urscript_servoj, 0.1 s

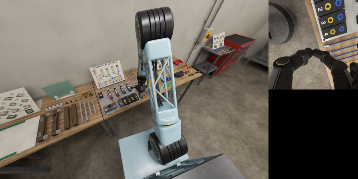R joints -3 31 -12 126 17 23 -12, 581 -62 1049, 3 1 -100, 98 -18 3, 0, tips 0 -12 176, 30 110 168, 0 8 178, -30 111 168. Torso joints 685. Base. Head -17 49. Camera 15 180 1834, 63 -20 -75, -30 -96 0
servoj([-0.0487, 0.5490, -0.2009, 2.1928, 0.2997, 0.3947, -0.2137])
rq_move(255)
set_thumb([0.000, -0.012, 0.176])
set_index([0.030, 0.110, 0.168])
set_middle([0.000, 0.008, 0.178])
set_ring([-0.030, 0.111, 0.168])
set_torso([0.685])
set_base([0.000, 0.000, 0.0000])
set_head([-0.3007, 0.8496])

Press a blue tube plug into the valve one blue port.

servoj([-0.1204, 0.6363, -0.2905, 2.0928, 0.3963, 0.3995, 0.0244])
set_thumb([0.000, -0.010, 0.175])
set_index([0.030, 0.111, 0.167])
set_middle([0.000, 0.004, 0.176])
set_ring([-0.030, 0.110, 0.168])
set_base([0.000, 0.000, 0.0003])
set_head([-0.2982, 0.8501])
